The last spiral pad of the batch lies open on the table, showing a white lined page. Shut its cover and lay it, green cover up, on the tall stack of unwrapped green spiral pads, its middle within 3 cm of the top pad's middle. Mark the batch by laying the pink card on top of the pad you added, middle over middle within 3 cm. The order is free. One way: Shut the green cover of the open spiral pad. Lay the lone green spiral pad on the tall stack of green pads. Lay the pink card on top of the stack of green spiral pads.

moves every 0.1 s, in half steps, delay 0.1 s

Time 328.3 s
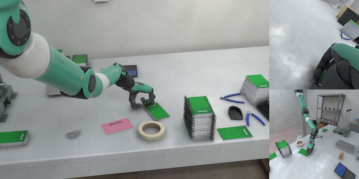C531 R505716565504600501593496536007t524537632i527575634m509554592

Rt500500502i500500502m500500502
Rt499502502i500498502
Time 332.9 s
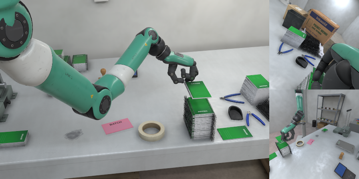C531 R551668534515599500599485496000t524545632i527568635m509556578

R525556482
R510552493
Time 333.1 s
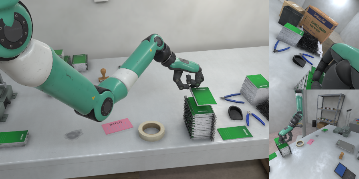C531 R556674531515599500599485494000t524545632i527568635m509556578

R502538499499500498500
R499526498
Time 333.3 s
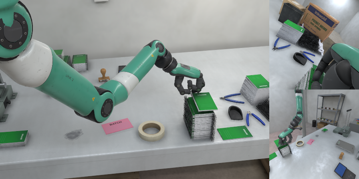C531 R556679530516599500599485495000t524545632i527568635m509556578

R498512501
hold
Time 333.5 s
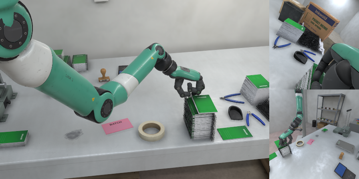C531 R556681530516599500599484494000t524545632i527568635m509556578

hold
hold
Rt501504499i501495497
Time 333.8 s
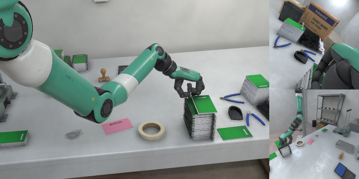C531 R556681530516599500599484495000t524545632i527568635m509556578

Rt501500500i500499500
Rt500499500i500501500
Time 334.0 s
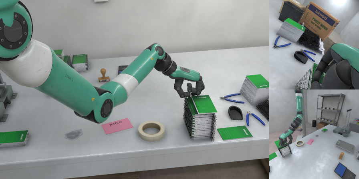C531 R556681530516599500599484495000t524545632i527568635m509556578

Rt500498500i500502500
Rt500498499i500503499
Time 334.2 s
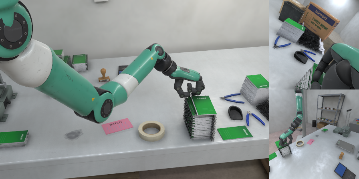C531 R556681530516599500599484495000t524544633i527569636m509556578

Rt500496500i499506500m500499502
Rt500496500i499507500m500499507
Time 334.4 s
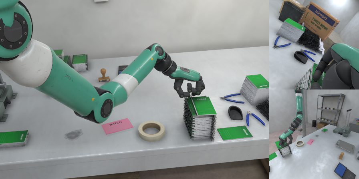C531 R556681530516599500599484495000t524543633i527570635m509556578

Rm500500507
Rm500500508
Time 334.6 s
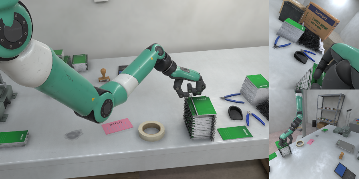C531 R556681530516599500599484495004t524540632i527575635m509555581

Rt501500501m500500507
Rm500499506
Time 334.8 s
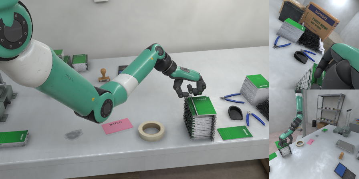C531 R556681530516599500599484495007t524539632i526577635m509555586

hold
R500494500
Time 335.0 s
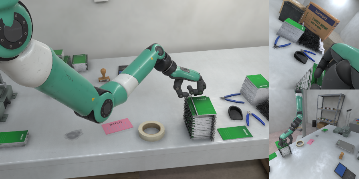C531 R556681530516599500599484495007t524539633i526577635m509554591

R500482500
R496470500m500500501
